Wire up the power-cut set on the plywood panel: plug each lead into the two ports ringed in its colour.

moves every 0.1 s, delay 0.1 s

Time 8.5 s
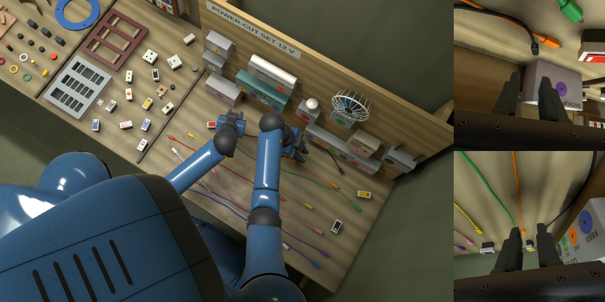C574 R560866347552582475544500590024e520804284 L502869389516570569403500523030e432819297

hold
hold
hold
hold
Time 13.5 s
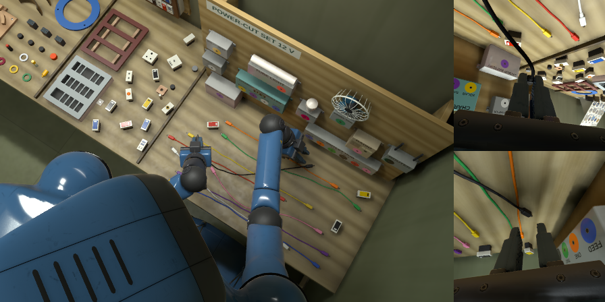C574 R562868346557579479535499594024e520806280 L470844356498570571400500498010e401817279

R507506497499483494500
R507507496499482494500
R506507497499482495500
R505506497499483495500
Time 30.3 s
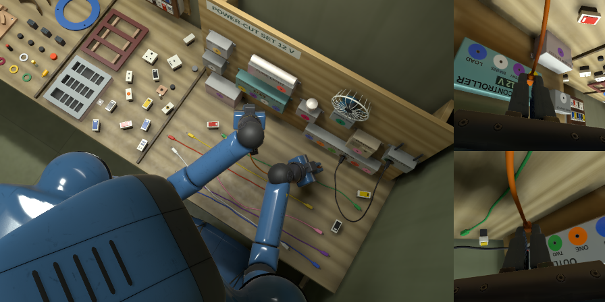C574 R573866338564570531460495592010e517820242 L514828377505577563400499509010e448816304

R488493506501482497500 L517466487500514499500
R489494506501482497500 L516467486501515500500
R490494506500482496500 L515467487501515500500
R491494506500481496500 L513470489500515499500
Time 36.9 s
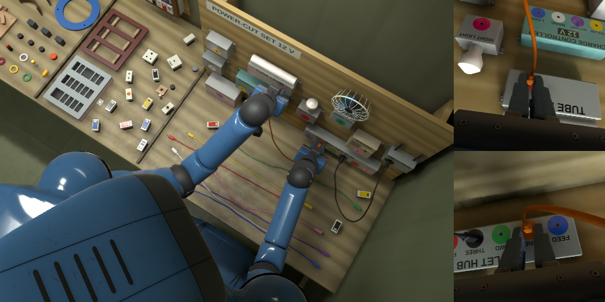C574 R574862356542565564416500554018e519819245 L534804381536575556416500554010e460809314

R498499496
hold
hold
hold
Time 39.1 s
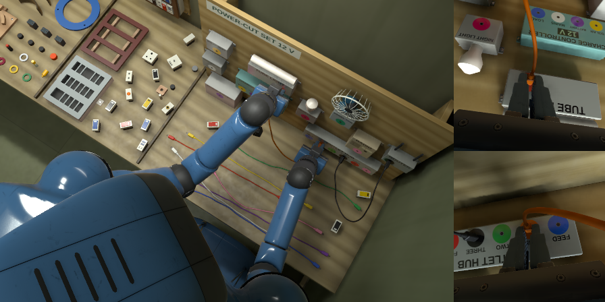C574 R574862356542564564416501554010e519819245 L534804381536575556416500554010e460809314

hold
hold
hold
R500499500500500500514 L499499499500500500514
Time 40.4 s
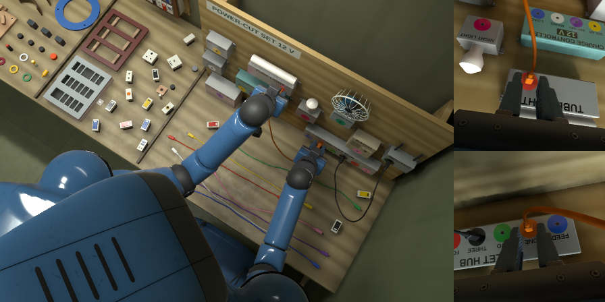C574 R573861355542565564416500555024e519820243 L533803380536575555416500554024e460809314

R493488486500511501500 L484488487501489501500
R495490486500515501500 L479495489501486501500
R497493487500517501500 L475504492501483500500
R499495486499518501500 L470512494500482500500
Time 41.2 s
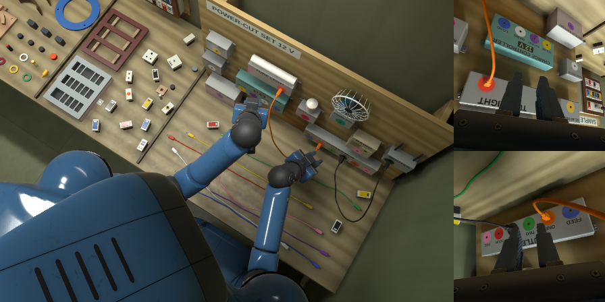C574 R569855341562568539448498586024e516820240 L511807373508574567401500512024e450815305

R500504481499517501500 L470531500501482501500
R500506481499517501500 L472533502500482501500
R501507481499517501500 L473534503500483500500
R500508480499517501500 L473535503501483500500
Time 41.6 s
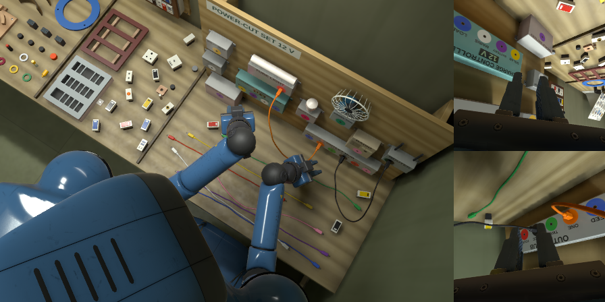C574 R569857333569569521472499596024e516820242 L498821374489573567401499485024e442818301

R499508479499517501500 L474535503501482500500
R499509479499518501500 L476535502501482500500
R499510480500518500500 L476536501501482501500
R498511481500517500500 L476536501500482501500
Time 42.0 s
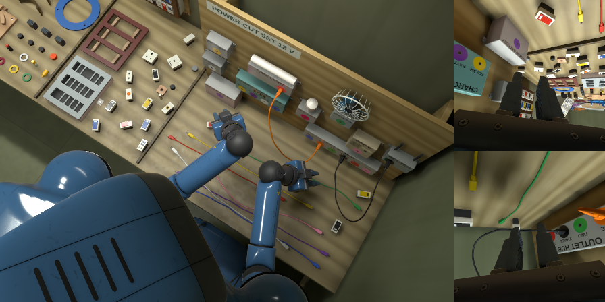C574 R569860325571570504495500600024e516820243 L488835375473572564408500462024e438819299

R497511481500517500500 L476535501500483500500
R496510481500518500500 L475535500501483500500
R496510482500518500500 L474535498501483500500
R496511483500518501500 L472535497500482500500
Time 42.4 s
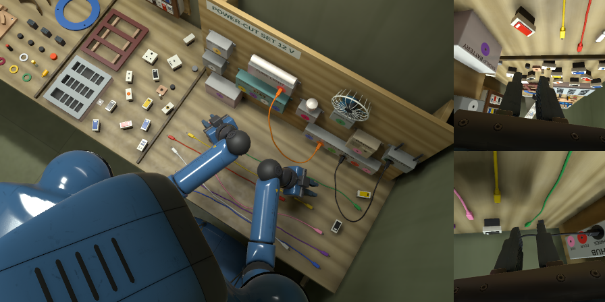C574 R568865315569570483525499597024e517819247 L475853375455571554423500436024e436819299

R496511484500517501500 L472533497500483500500
R495510485500516501500 L473531497501485500500
R496507488500514501500 L477526496501487500500
R497505492500510500500 L483518497500491500500
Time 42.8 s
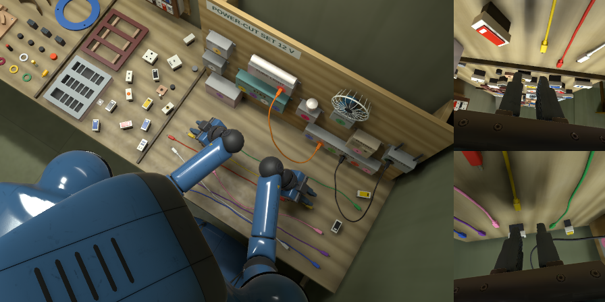C574 R566870309562571466549499587024e517818251 L463867374443571542441500419024e435819300

R498503495499506500500 L490509498500495500500
L496503499
hold
hold
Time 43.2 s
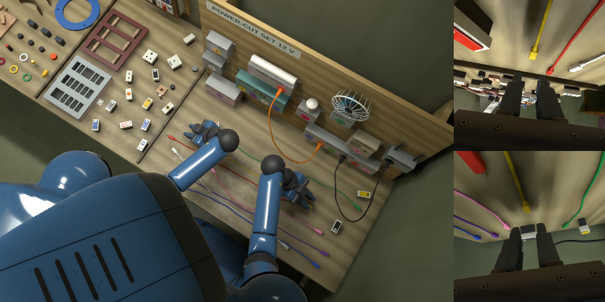C574 R565871307559570461555500583024e518818252 L460871374440571538447500415024e435819300

hold
hold
R501500500 L502499500
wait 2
R500499499
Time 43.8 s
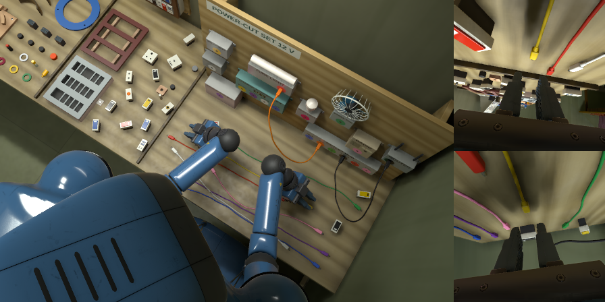C574 R565871307559570461555500583024e518818252 L460871374440571538447500415024e435819300

hold
hold
R500504500 L500503500
R501509499 L501509499
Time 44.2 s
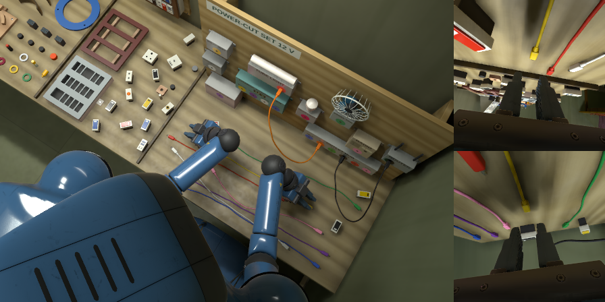C574 R565871307559570461555500583024e518818252 L460871374440571538447500415024e435819300

R502515498 L501516499
R502520498 L501520499
R501519499 L501518499
R500513500 L501514499
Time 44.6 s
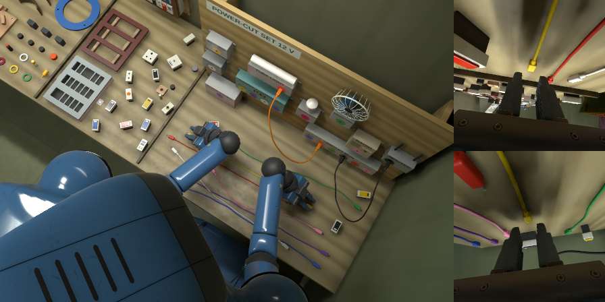C574 R566878306559570460555500583024e518818253 L460878373440570538447500415024e436819301

R500507500
L500502500
hold
R500500500501499500476 L500500500500500500476
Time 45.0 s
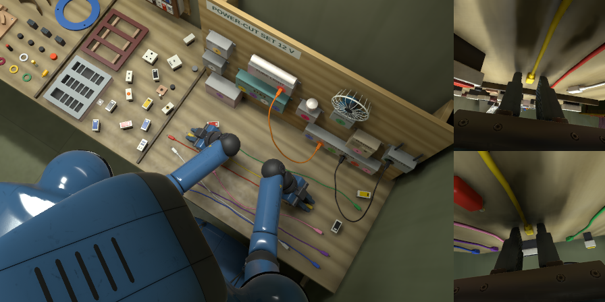C574 R566881306559570461555500583024e518818253 L461881373440571538447500415024e437819301

hold
R500499499500500500500
R500499500
hold
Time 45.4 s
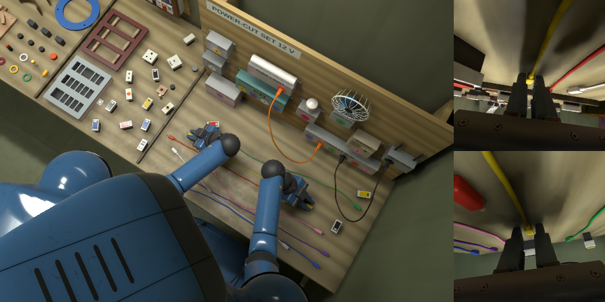C574 R566881306560570461555500584011e518818253 L461881373440571538447500415010e437819302

hold
L500499499
R500495500 L500494500
R499488500 L500487500
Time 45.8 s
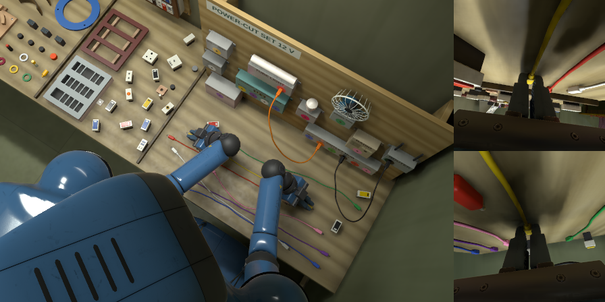C574 R566880306560570461555500584010e518818253 L461880373440571538447500415010e436819301

R496484503501495501500 L501481501500505500500
R492484508502489501500 L502476503500512500500
R484485516503485500500 L504471506500516500500
R476486524503483500500 L506467510500517501500
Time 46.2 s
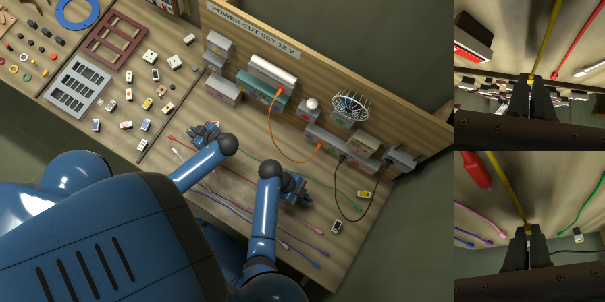C574 R562874310564572472542498591010e516819248 L462870375447571546435500424010e432820297

R471487530503482500500 L507466514499518501500
R469488533503482501500 L508467516499518500500
R468488535503482501500 L509467518499517500500
R468488534503482501500 L508468517499517500500
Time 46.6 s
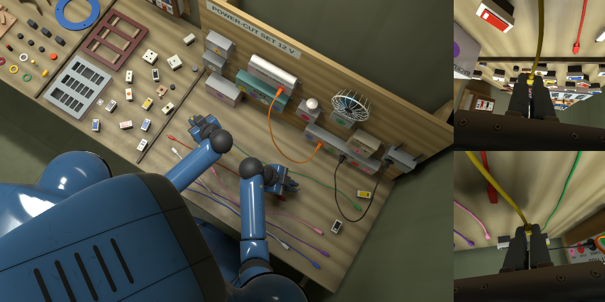C574 R551869322568573491519494598010e514819248 L465857380459572557419499442010e429820295

R469487533504482501500 L507468517499517500500
R469487532504482501500 L507469516500517500500
R469487531503482501500 L506469516500517500500
R470486531503482501500 L505470515500517500500
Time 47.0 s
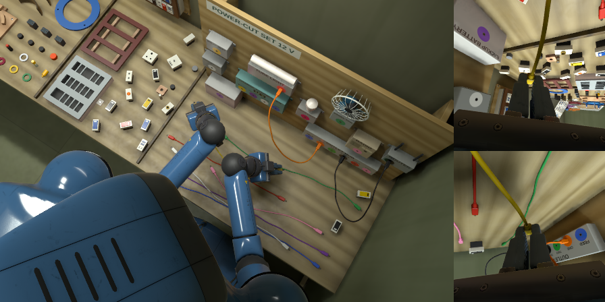C574 R537863337566574513492489599010e512818250 L468843388475572564406499465010e428820295

R471486531503482501500 L505470515500516500500
R471486531504482501500 L504470513500516499500
R470485532504482501500 L504469511501517499500
R469485532503482501500 L504468510501518500500
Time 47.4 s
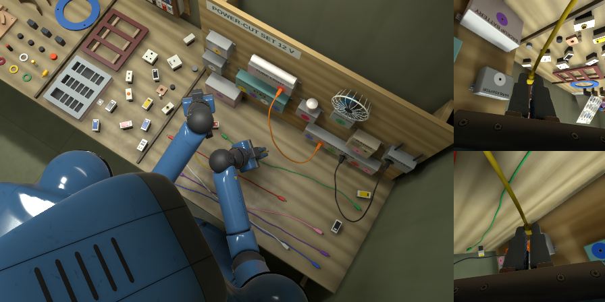C574 R524857351559573534466484593010e510818253 L470830394493573568401500490010e429820297

R468484533503482501500 L504468509501518500500
R468484535504482501500 L505468508501517499500
R468485537504483501500 L505468506501518499500
R470486537503483501500 L505469505501518500500
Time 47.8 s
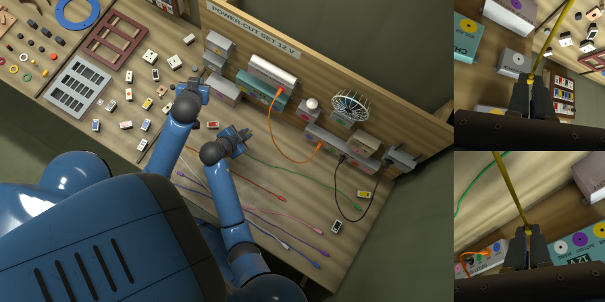C574 R508849368545571554440479577010e506815261 L473814398514571569402500520010e431819302

R472486538503483501500 L506472506501518500500
R475488537503483500500 L508475506501518500500
R483491532503485500500 L508480507501517500500
R493494526503487501500 L507486508501516500500
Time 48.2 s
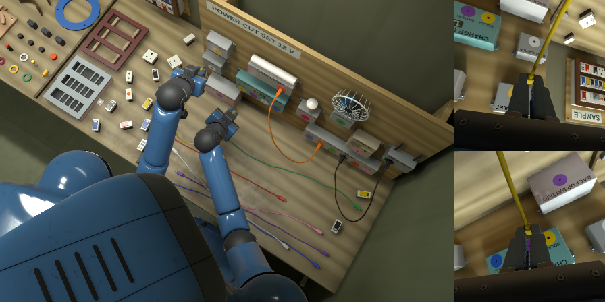C574 R499845383531569565425476561010e504813267 L475804400530570564410500543010e433818309

R501497520502491501500 L507493509500511500500
R505498514 L508498510
R505500507 L506500508500501500500
R503500502
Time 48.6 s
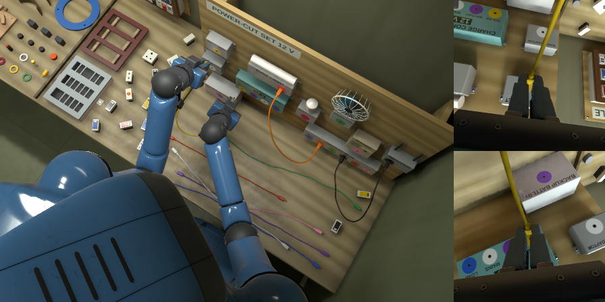C574 R499844391524568570419474553010e505811272 L479801404538570560416500554010e434816316

hold
hold
hold
hold
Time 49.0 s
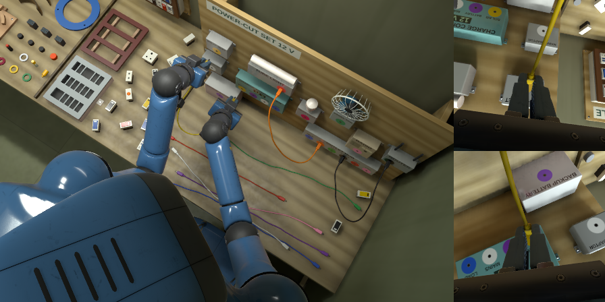C574 R499844391524568570419474553010e505810273 L479801404539570560416500555010e434816316

hold
R505499506 L505500506
R510499512 L510501511
R511500514 L511501513
R510500512 L509500512
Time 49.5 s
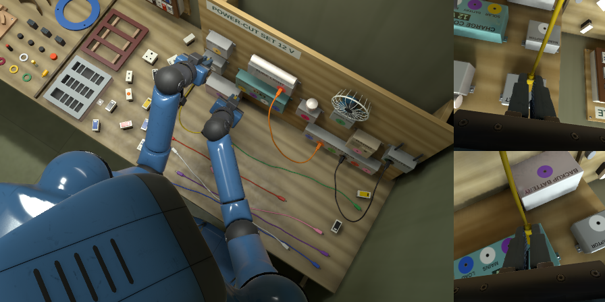C574 R502844394524568570419474553010e505809276 L481802407539570560416500555010e436815319

R507499511 L507499511
R506499509 L506499509
R506499509 L505499509
R506499509 L505499509
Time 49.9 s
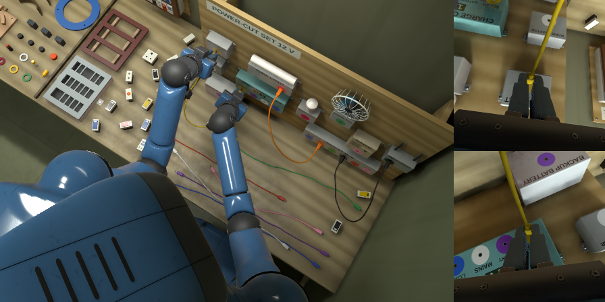C574 R505844399524568570419474553010e506807279 L484802412539570560416500555010e438813322

R508499512 L507499512501499499500
R510499516501500500500 L510500516
R511500518 L511500518
R512500521 L512500520
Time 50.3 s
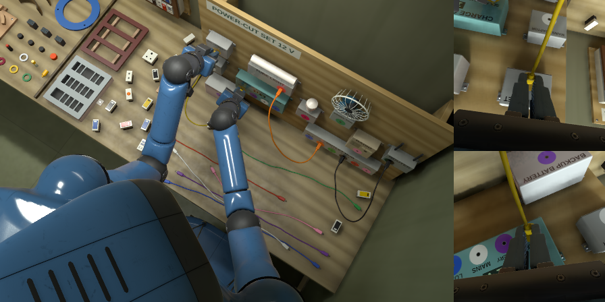C574 R506844400523570568419475553010e507805283 L485802413537572558416500554010e439812325

L511500518
R509499517 L510500516
R504499508 L504500507
R498499498 L499500498
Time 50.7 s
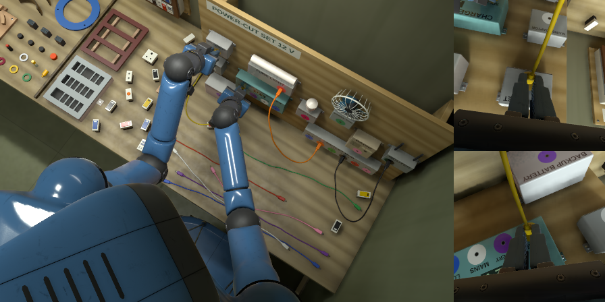C574 R506844400522570568419475553010e507805282 L485802413537572558416500554010e439812325

R497499497 L498500496
hold
hold
R500499499
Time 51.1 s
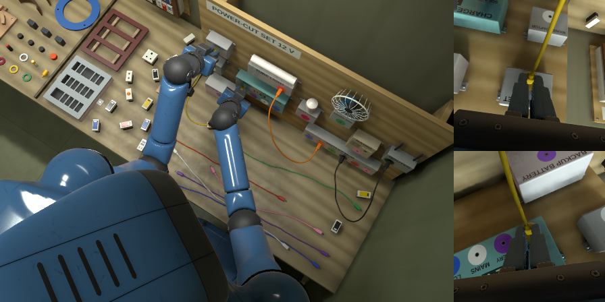C574 R506844400523568569419474553010e506806281 L485802413538570560416500554010e438813323

hold
hold
R499499498500500500514 L500499497499500500518
hold
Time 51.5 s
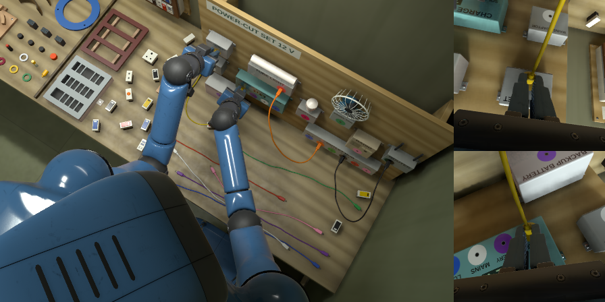C574 R506844400523568570419474552010e506806280 L485802413538570560416500554010e438813323

L499499497
L499499497500501500500
hold
hold
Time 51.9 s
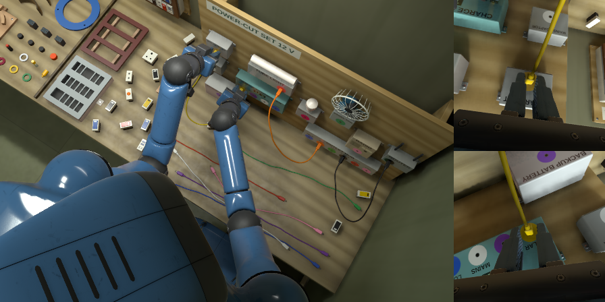C574 R506844400523568570419474552024e506807280 L485802413539570560416500554028e438813322

R500499499 L499499499
R498496495 L497496496
R497491489500501500500 L494491491500499500500
R498487479499506500500 L489487484500494500500
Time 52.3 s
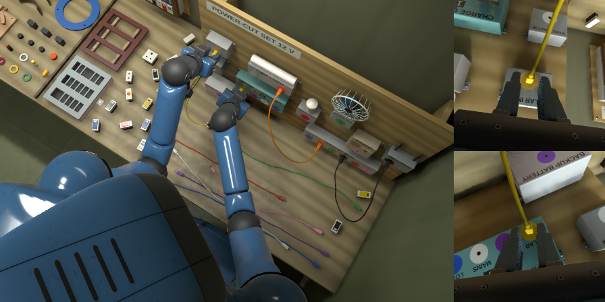C574 R505842398523568569419474553024e506808278 L484800411539570560416500554028e438813322

R500487470498511500500 L485487476499488500500
R507494459496515501500 L480495470499485500500
R513501451495518501500 L476505466499483500500
R517507447495519501500 L474514465499482500500
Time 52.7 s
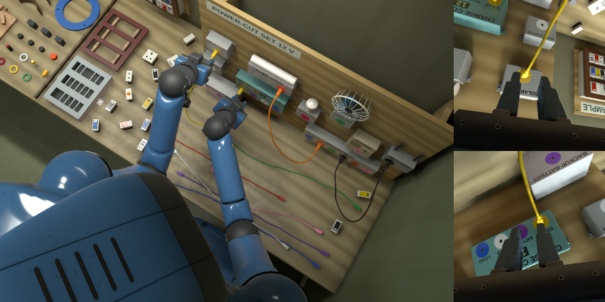C574 R507839383534571561430476567024e505812269 L476797401527570565407501538028e436816313

R519510447495518501500 L474519466499482500500
R520513449494518501500 L473523466499482500500
R519514452494519501500 L472527467499482500500
R518515456495519501500 L473530470499482501500
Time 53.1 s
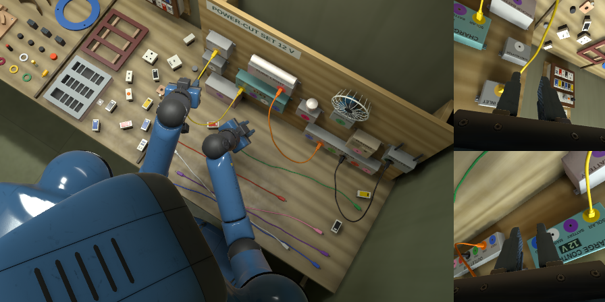C574 R514843361547576545451481585024e508816258 L464806386509571569401501511028e426820294

R517516460495519500500 L474531472499483501500
R516517464494519500500 L476533475499483500500
R515517468495519500500 L477535478499483500500
R515516472496519499500 L480537481499483501500
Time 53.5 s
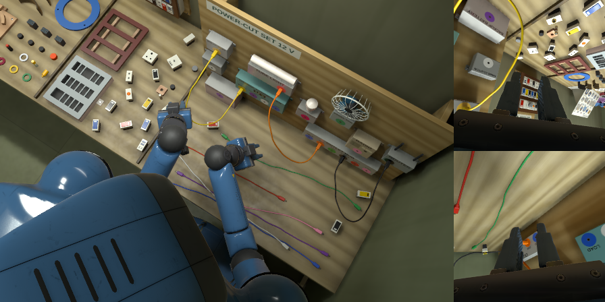C574 R521850344556579524477487596024e509818253 L453820374490572569401501485028e414819279

R515517475496519499500 L483539484500483501500
R514517477496519499500 L486540489501483501500
R514517479496518499500 L488542493500482500500
R515517479497518499500 L492544497500482500500
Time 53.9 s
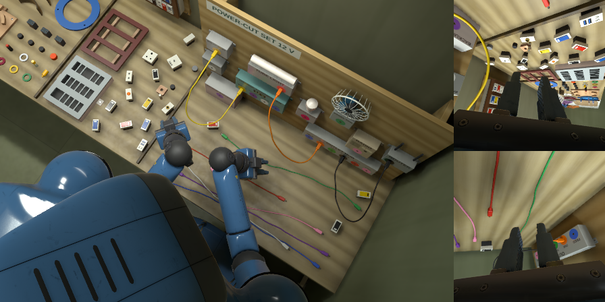C574 R527858333561579503505493600024e510818254 L446838368472572564408500460028e409818275

R517518478497519499500 L495544499501482500500
R518518477497518499500 L499544502501481500500
R518517477497517499500 L501544504500481500500
R517516477497516500500 L502540506500482500500
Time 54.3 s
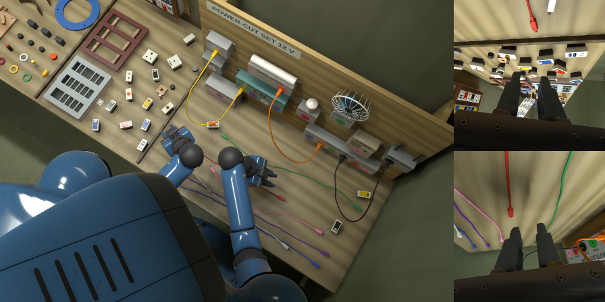C574 R535866323561578482532497595024e512818254 L444857368454571554424500435028e415819282

R515514479498514500500 L502535506500484500500
R511510484498510500500 L502525504500488500500
R507505490499506500500 L501515502500493500500
R503502495 L501507501500497499500
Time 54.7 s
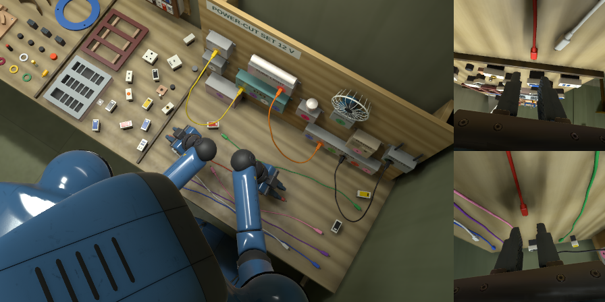C574 R541871315556577469549500587024e513818254 L445871370443570543439500421028e422820289

hold
hold
hold
R501504500 L498504500
